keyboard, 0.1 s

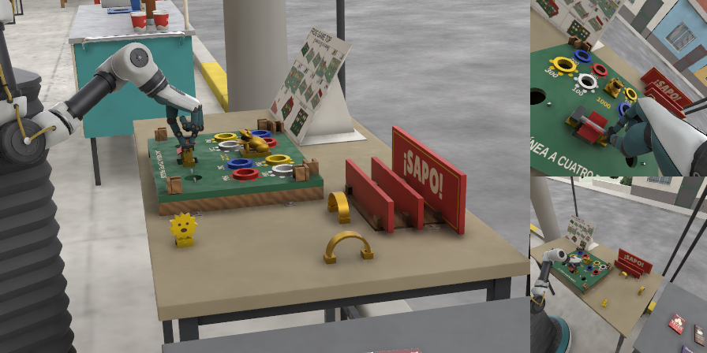R -202 489 1784, 2 100 0, 98 -2 19, 0, tips 15 37 124, 16 57 125, 6 44 74, -10 40 66, -21 40 59. Base. Camera 600, -1 31 95, 100 4 0

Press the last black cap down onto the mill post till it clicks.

> f1
